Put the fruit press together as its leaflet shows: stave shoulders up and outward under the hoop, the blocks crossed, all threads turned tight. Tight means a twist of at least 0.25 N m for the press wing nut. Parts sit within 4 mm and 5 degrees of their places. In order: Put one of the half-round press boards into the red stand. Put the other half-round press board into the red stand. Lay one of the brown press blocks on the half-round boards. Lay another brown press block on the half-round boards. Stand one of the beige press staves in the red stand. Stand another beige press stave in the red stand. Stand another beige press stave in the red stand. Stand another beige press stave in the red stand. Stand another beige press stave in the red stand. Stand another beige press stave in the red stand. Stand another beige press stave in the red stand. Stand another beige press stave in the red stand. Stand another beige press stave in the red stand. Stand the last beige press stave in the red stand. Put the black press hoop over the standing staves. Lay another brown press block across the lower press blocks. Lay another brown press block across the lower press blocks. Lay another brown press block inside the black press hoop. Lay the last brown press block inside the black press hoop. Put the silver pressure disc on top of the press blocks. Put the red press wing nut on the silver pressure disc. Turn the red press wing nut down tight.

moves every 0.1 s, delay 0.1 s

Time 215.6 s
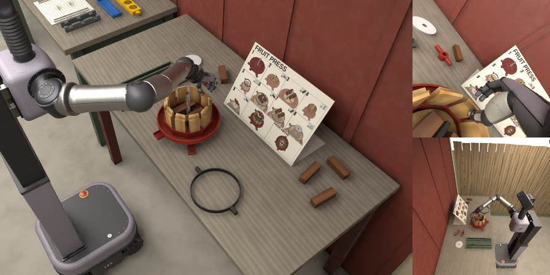C551 R500771535503600498578499562026t512520604i520559605m505559606r492534555e451706455

R498438494499479501500
R497438489499478501500
R497442480499477501500e492496478
R496449471499477501500e492503474
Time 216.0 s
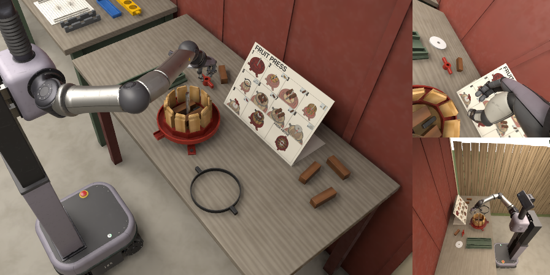C551 R500752533502600498563500578026t512520604i520559605m505559606r492534555e449702450

R495466459499477501500e491509469
R494484450499478501500
R494504445499478501500
R494519445499477501500
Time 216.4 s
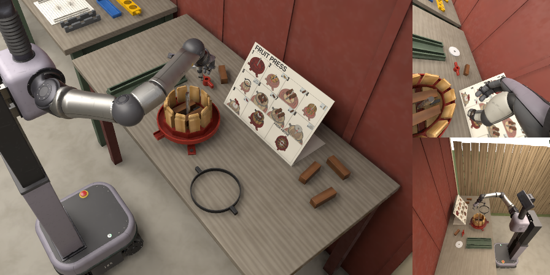C551 R498741518501600498540501592026t512520604i520559605m505559606r492534555e446704440

R494531448499477501500
R494538451499477501500
R495542454498477500500
R495544456498477500500
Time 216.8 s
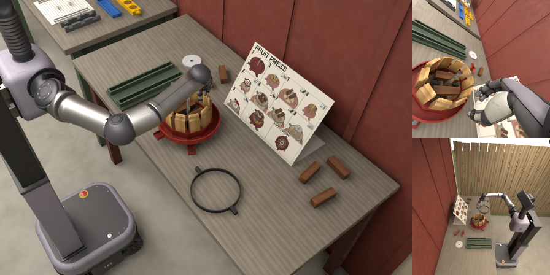C551 R496754497501600497509503600026t512520604i520559605m505559606r492534555e440713428

R495546458498477500500
R495548460499477501500
R496549462499476500500
R496551463499476500500
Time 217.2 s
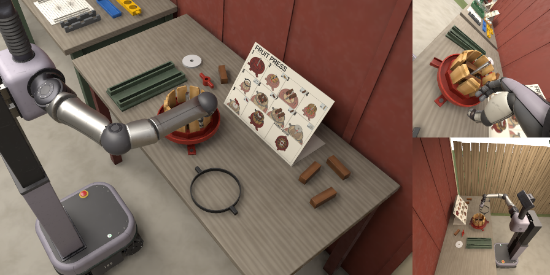C551 R495769485501600496485504599026t512520604i520559605m505559606r492534555e438717425

R496552465498477500500
R496554468498477500500
R496554471498477499500
R497553476499478499500
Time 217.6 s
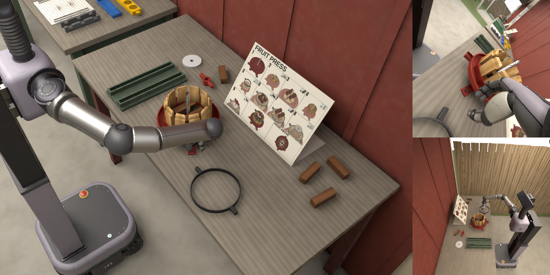C551 R494787472502600495458505591026t512520604i520559605m505559606r492534555e440720427

R497545484499483499500
R498535492499489499500
R499520497
hold
